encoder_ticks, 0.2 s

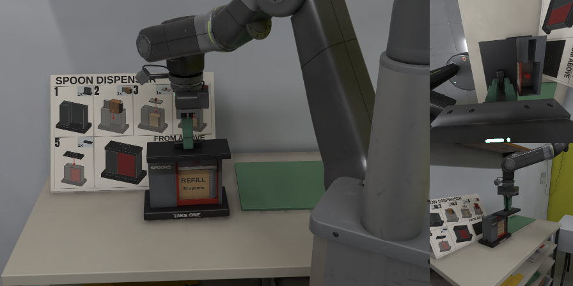R joints -72 38 70 0 72 -53, 297 506 217, 0 -1 -100, 83 56 -1, 13. Torso joints 470. Base. Camera -593 -61 715, 79 44 -43, 49 -87 0
1234,2482,2842,2049,2871,1449,13,470,0,0,2048

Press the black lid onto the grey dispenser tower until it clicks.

1231,2486,2835,2050,2868,1453,0,470,0,0,2048
